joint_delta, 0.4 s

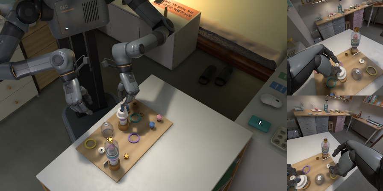R joints 27 54 -36 134 29 -87 100, 536 -133 261, 15 39 -91, 88 -48 -7, 21, tips 17 21 124, 26 72 125, 6 44 75, -13 40 67. L joints 31 38 -33 116 -152 83 -104, 521 20 191, 4 -38 -92, -96 -28 7, 0, tips 16 -35 123, 25 -59 124, 6 -45 63, -13 -42 57. Torso joints 700. Camera 1371 -289 1279, -59 28 -76, 45 89 -1

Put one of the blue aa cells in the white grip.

Rt500500500i500500500m500500500r500500501 L499495496490507499500501t504488496i499512496m500500500r500501501
